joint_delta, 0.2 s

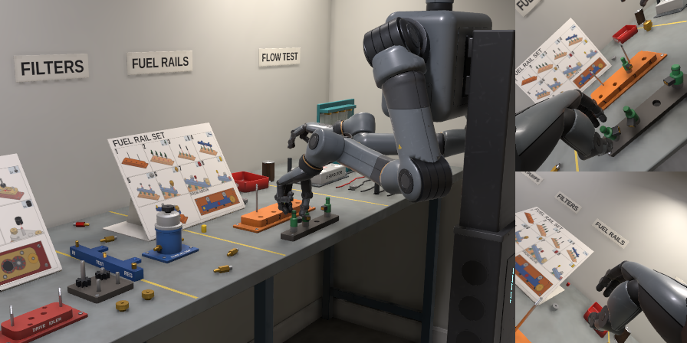R joints -11 28 -27 112 -31 -22 53, 551 -159 185, 60 13 -79, 77 17 62, 40, tips 17 18 123, 26 75 125, 6 75 125, -13 40 67. L joints -27 13 -38 124 -23 -62 32, 377 115 79, 0 0 -100, -100 6 0, 30, tips 17 -23 124, 26 -70 125, 6 -70 125, -13 -40 67. Torso joints 826. Base. Camera -554 1482 544, 60 -77 -21, -79 -61 0

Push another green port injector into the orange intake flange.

R500500500500500500500499t500500500i500500500m500500500r500500500 L498497502469495530511495t500496500i500504500m500503500r500500501 B500500500
